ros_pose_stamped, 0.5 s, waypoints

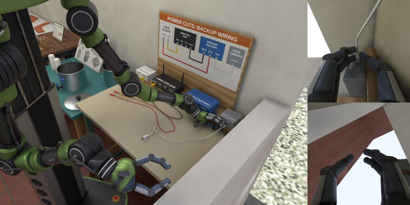R 531 -202 324, 93 35 -8, -26 81 53, 22, tips 0 -20 146, 12 19 147, -12 19 147. L 723 358 55, 91 -41 7, 13 12 -98, 4, tips 0 9 145, 12 -14 146, -12 -11 147. Base. Camera 593 -575 865, -20 77 -61, 96 27 2
right_pose: {position: {x: 0.5311, y: -0.2025, z: 0.3237}, orientation: {x: 0.071, y: 0.730, z: 0.302, w: 0.609}}
right_gripper: {position: 0.0222}
right_thumb: {thumb_x: 0.0000, thumb_y: -0.0204, thumb_z: 0.1457}
right_index: {index_x: 0.0115, index_y: 0.0190, index_z: 0.1467}
right_middle: {middle_x: -0.0115, middle_y: 0.0187, middle_z: 0.1469}
left_pose: {position: {x: 0.7232, y: 0.3580, z: 0.0553}, orientation: {x: -0.321, y: 0.601, z: -0.579, w: 0.449}}
left_gripper: {position: 0.0037}
left_thumb: {thumb_x: 0.0000, thumb_y: 0.0085, thumb_z: 0.1449}
left_index: {index_x: 0.0115, index_y: -0.0138, index_z: 0.1461}
left_middle: {middle_x: -0.0115, middle_y: -0.0107, middle_z: 0.1471}
base: {forward: 0.0000, left: 0.0000, turn_left: 0.000}

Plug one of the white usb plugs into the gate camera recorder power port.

right_pose: {position: {x: 0.5317, y: -0.2017, z: 0.3235}, orientation: {x: 0.070, y: 0.730, z: 0.302, w: 0.610}}
right_thumb: {thumb_x: 0.0000, thumb_y: -0.0205, thumb_z: 0.1456}
right_index: {index_x: 0.0115, index_y: 0.0183, index_z: 0.1465}
right_middle: {middle_x: -0.0115, middle_y: 0.0182, middle_z: 0.1470}
left_pose: {position: {x: 0.7265, y: 0.3637, z: 0.0564}, orientation: {x: -0.323, y: 0.599, z: -0.578, w: 0.451}}
left_gripper: {position: 0.0000}
left_thumb: {thumb_x: 0.0000, thumb_y: -0.0016, thumb_z: 0.1406}
left_index: {index_x: 0.0115, index_y: -0.0067, index_z: 0.1438}
left_middle: {middle_x: -0.0115, middle_y: -0.0006, middle_z: 0.1430}
base: {forward: 0.0000, left: 0.0001, turn_left: 0.000}
